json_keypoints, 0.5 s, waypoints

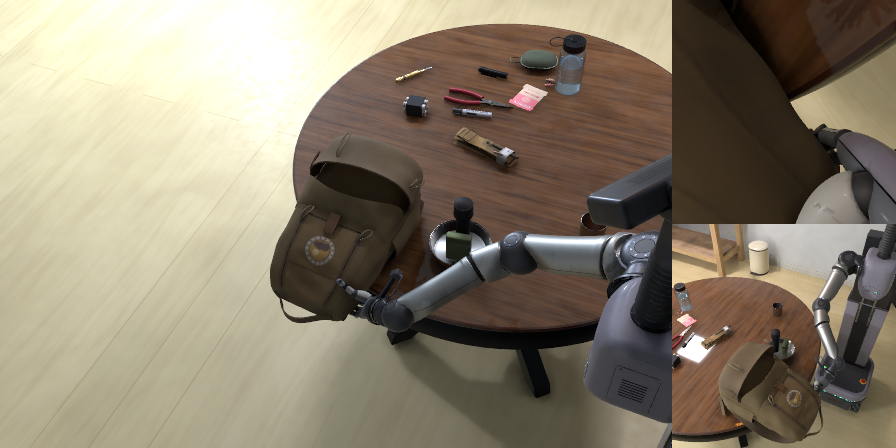R 700 -95 803, 99 -14 6, 2 -28 -96, 81, tips 13 -28 92, 18 106 93, 4 107 94, -11 107 91. Camera 96 790 2268, 37 -55 -75, -89 -45 -11
{"arm": {"points": [581.4, -78.2, 795.5, 699.0, -80.7, 851.1, 701.2, -108.5, 754.5], "thumb": [12.9, -28.3, 92.1], "index": [17.9, 106.5, 92.9], "middle": [3.6, 107.2, 94.1], "ring": [-10.5, 107.1, 91.0]}}

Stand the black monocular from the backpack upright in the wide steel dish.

{"arm": {"points": [583.2, -78.3, 795.4, 700.8, -80.8, 851.1, 702.9, -108.5, 754.4], "thumb": [13.0, -23.6, 95.7], "index": [17.8, 97.1, 99.6], "middle": [3.6, 97.5, 101.0], "ring": [-10.4, 97.4, 98.4]}}
